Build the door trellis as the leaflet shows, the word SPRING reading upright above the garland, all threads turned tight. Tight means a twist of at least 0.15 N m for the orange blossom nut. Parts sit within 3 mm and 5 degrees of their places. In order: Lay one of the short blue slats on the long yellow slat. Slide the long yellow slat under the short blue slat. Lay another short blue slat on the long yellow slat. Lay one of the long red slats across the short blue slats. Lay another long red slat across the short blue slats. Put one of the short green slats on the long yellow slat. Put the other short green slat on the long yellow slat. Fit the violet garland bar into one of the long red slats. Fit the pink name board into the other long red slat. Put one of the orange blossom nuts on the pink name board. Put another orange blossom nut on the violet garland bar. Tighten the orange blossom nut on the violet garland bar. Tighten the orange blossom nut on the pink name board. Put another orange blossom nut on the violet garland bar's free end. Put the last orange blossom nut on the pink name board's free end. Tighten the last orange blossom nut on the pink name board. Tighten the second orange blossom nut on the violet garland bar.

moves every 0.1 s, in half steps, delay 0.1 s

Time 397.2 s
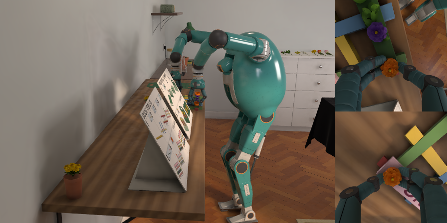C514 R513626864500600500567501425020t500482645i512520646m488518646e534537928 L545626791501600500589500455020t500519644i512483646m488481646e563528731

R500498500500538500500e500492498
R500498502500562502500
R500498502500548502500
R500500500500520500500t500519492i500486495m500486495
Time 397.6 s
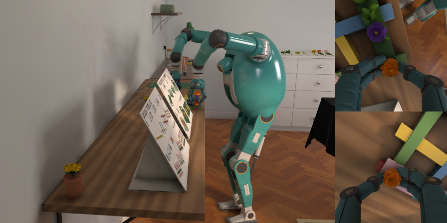C514 R513625864499600501543501410020t500481645i512517646m488518646e534536927 L544626791501600501589500455020t500519644i512483646m488481646e563527731

Ri500487495 L502500500
R498498500
Rt500515494i500490496m500489496 Lt500482493i500514495m500516495
Rt500505498i500497499m500496499 Lt500494498i500505498m500506498
Rt500499500i500501500m500501500 Lt500501500i500499500m500499500
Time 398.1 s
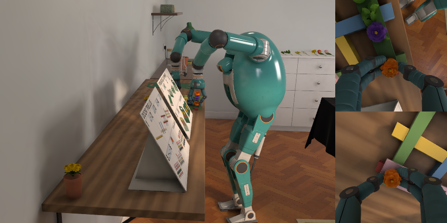C514 R513626864500600500540500408020t500481645i512518646m488518646e534536927 L545626791501600501589500455020t500519644i512483646m488481647e563528731

Rt500498500i500502500m500502500 Lt500502500i500498500m500498500
Rt500497500i500503500m500503500 Lt500503500i500498500m500497500
Rt500496500i500504500m500503500 Lt500504500i500497500m500496500
Rt500490500i500511500m500509500 Lt500509500i500490500m500491499
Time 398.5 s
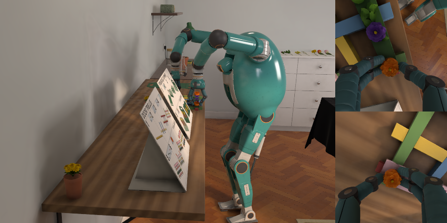C514 R513625864500600501539501408026t500478646i512520646m488522647e534536927 L545626791501600500589499455026t500522645i512480646m488478647e563528731

Li500490500
Rt500494500i500506500m500506500 Li500493500m500495499
Rm500502500 Lm500499500
hold
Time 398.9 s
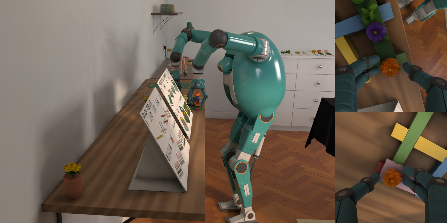C514 R513625864500600501539501408044t500469646i512530646m488530647e534536927 L545626792501600500589499454043t500530645i512471646m488470646e563527731

Lt500500501
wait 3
Rt500504500i500496500m500496500 Lt500496500i500504500m500504500
R498500500t500512500i500489500m500488500 Lt500488500i500511500m500511500
Rt500512500i500489500m500488500 L498500498t500488500i500511500m500511500
R498500500t500511500i500489500m500489500 Lt500495499
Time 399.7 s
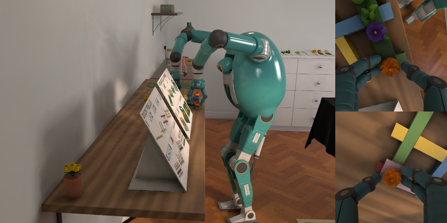C514 R513625864500600501539501408031t500475646i512524646m488524647e534536927 L545626791501600500589500454031t500524646i512476646m488476646e563527731

Rt500507498i500496499m500495499 Lt500493498i500505499m500505499
Rt500516493i500489496m500488495 Lt500483493i500511496m500512496
Rt500518491i500488495m500486494 Lt500473487i500518492m500519492
Rt500515493i500490496m500488495 Lt500473487i500519492m500520492
Rt500517493i500487496m500485495 L500498500t500479491i500516495m500517494
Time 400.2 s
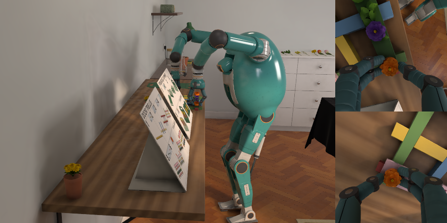C514 R513626864500600501539501408022t500481645i512519646m488520646e534536927 L545626791501600500589499454021t500519645i512481646m488480646e563528731

Rt500518493i500486496m500484495 Lt500482493i500514496m500515495
Rt500519492i500485495
Rm500484494
Ri500486495
R501498496 L497500504
R501498494 L497500506
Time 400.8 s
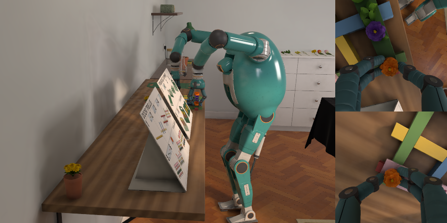C514 R513625864500600501539501408021t500481645i512519646m488519646e534536927 L544626791501600501589500454021t500519645i512481646m488480646e563527731

R503500494 L497498506
R503500494t500520492 L499498506t500480492i500514495
Rt500522490i500484494m500482493 Lt500478490i500516494m500517494
Rt500525488i500482493m500480492 L500498502500500500500t500476489i500517493m500519493
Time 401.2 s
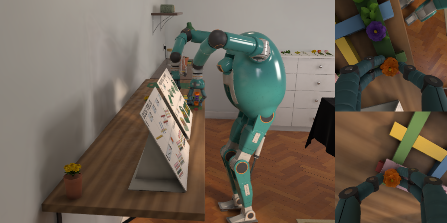C514 R513626863500600501539501408021t500480645i512518646m488519646e534536927 L544626792501600500589499454021t500519645i512481646m488481646e562528732

R500498500t500526488 L500498500t500475488i500518493
Ri500482493 L500498498
R500498502t500523489i500484494m500482493 L501498496
R500500502t500518493i500488496m500486495 Lt500481492i500513495m500515495
R500500502 Lt500483493i500512496m500513496
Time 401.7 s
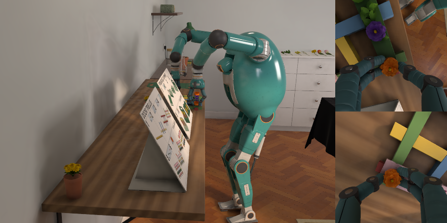C514 R513625863500600501539501408021t500481645i512518646m488519646e534536927 L544626792501600500589499454021t500519645i512481646m488481646e563528731

hold
Lm500514495
hold
Rt500509497i500494498m500493498 Lt500491497i500507498m500507498
Rt500500499i500499500m500499500 Lt500501500i500501500m500500501
Rt500499500i500501500m500501500 Lt500501500i500499500m500499500
